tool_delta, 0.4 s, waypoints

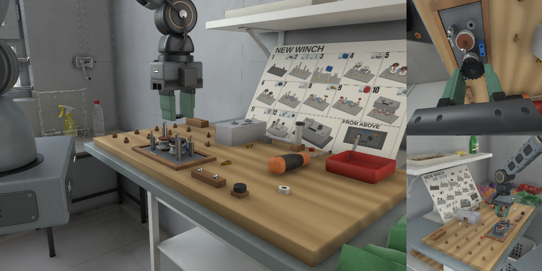R -53 104 631, 0 100 0, 77 -1 63, 35. Camera 219, 0 24 97, 100 0 0

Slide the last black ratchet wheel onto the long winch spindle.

R528491505500501500466
